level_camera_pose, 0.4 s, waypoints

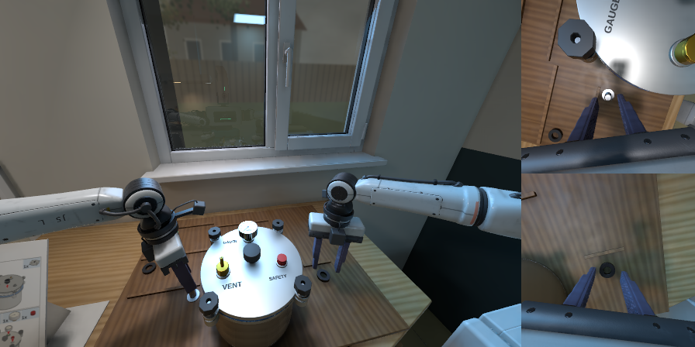R 193 456 358, 0 100 -1, 98 0 -18, 52. L -187 429 297, 11 99 8, 57 0 -82, 40. Base. Camera 514, 0 41 91, 100 0 0
R548614340500600499598500482052 L453607324511599508557500418040 B500500500

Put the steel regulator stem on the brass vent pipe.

R548615340500600500598500482052 L454618325511599508556500417040
